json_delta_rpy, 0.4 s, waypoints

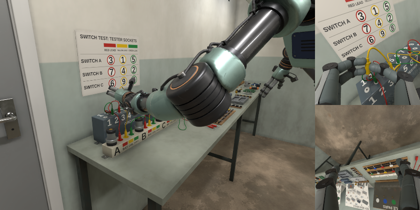R 428 -292 223, 42 -15 -89, -6 98 -19, 126, tips 0 -75 146, 12 74 147, -12 74 147. L 592 533 241, 99 9 -4, 6 -88 -47, 4, tips 0 11 129, 12 -10 130, -12 -10 130. Base. Camera -226 696 420, 88 -39 -28, -40 -91 1

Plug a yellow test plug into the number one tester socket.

{"right": {"position": {"x": -0.2, "y": -0.8, "z": -0.1}}, "left": {"position": {"x": -3.1, "y": 31.1, "z": -1.4}, "rotation": {"roll": -17.8, "pitch": -6.3, "yaw": 18.2}, "grip": 0.00, "thumb": {"thumb_x": 0.0, "thumb_y": -13.0, "thumb_z": -8.6}, "index": {"index_x": 0.0, "index_y": 14.0, "index_z": -9.0}, "middle": {"middle_x": 0.0, "middle_y": 11.4, "middle_z": -6.8}}, "base": {"forward": -0.4, "left": 0.4, "turn_left": 0.0}}
